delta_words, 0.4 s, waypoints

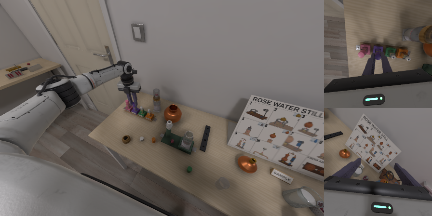R 573 285 -2, 27 55 79, 91 -41 -2, 128. L -194 512 541, 1 100 0, 98 -1 -18, 21. Base. Head 20 46. Camera 1341, 0 72 70, 100 0 0

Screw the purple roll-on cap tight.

R right 0 L down 1 near 1 open 15 B500500500
